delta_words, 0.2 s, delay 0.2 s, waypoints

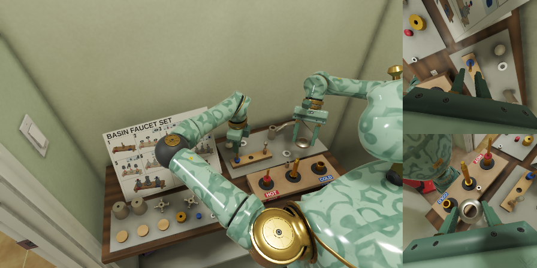R 309 685 626, -25 80 -54, -91 0 42, 53. L 67 709 638, 0 100 0, 36 0 93, 24. Base. Camera 1675, -7 70 71, 99 10 0

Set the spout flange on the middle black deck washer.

R left 30 up 56 near 43 tipnear 3 ccw 7 tipleft 1 close 8 L left 1 up 1 B500500500
